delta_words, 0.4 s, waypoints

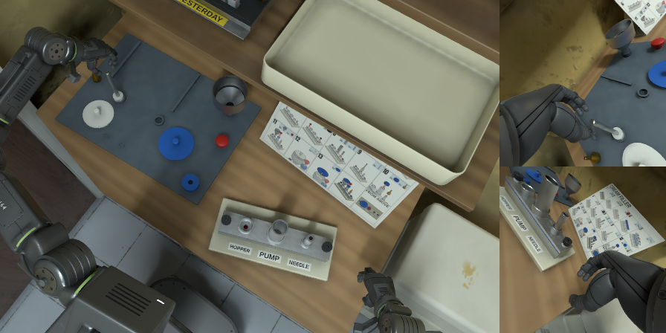R 332 1124 88, 0 100 0, -4 0 100, 33, tips 13 17 104, 20 62 105, 5 62 105, -8 34 55, -18 32 50. L -334 1071 652, 0 100 0, -76 0 -64, 25, tips 13 -21 104, 20 -59 105, 6 -59 105, -8 -34 55, -18 -33 50. Base. Camera 1251, 5 94 33, 100 -5 0

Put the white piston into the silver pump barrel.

R right 1 near 1 cw 1 open 1t501500500i500500500m500499499r500500500l500500500 L left 1 down 22 near 1 close 5t500495499i500502499m500502499r500500499l500500501 B500500500
